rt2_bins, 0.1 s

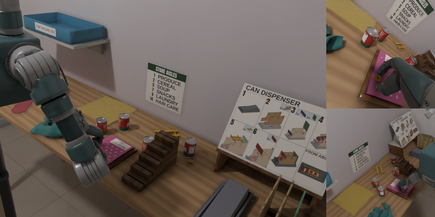R 324 -2 49, 0 0 -100, 100 7 0, 27, tips 15 26 124, 24 68 125, 7 68 126, -10 40 65, -22 40 58. Base. Camera -227 -974 861, 63 62 -47, 73 -68 10

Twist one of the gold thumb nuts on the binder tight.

0 128 128 128 128 127 168 183 128 128 128 128 128 128 128 128 128 128 128 129 128 128 128 128 128 128
